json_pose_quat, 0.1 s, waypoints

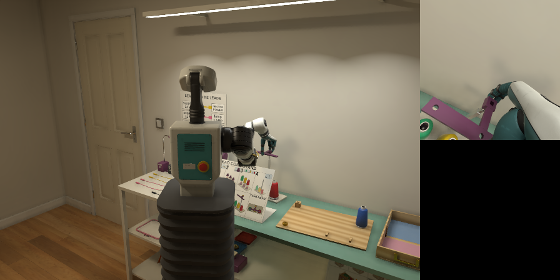R 665 -346 294, 0 0 -100, 79 -61 0, 80, tips 15 1 124, 24 96 126, 7 96 125, -10 43 56, -22 41 51. Base. Camera -1361 -193 912, 96 10 -26, 10 -100 -2
{"arm": {"position": [0.665, -0.346, 0.294], "rotation": [0.001, -0.898, -0.441, 0.001], "gripper": 0.080, "thumb": [0.015, 0.001, 0.124], "index": [0.024, 0.096, 0.126], "middle": [0.007, 0.096, 0.125], "ring": [-0.010, 0.043, 0.056], "little": [-0.022, 0.041, 0.051]}, "base": [0.000, 0.000, 0.000]}

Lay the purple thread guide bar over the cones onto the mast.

{"arm": {"position": [0.664, -0.348, 0.278], "rotation": [-0.001, -0.897, -0.441, -0.002], "gripper": 0.065, "thumb": [0.016, 0.020, 0.124], "index": [0.024, 0.086, 0.127], "middle": [0.006, 0.087, 0.125], "ring": [-0.010, 0.044, 0.055], "little": [-0.021, 0.041, 0.052]}}
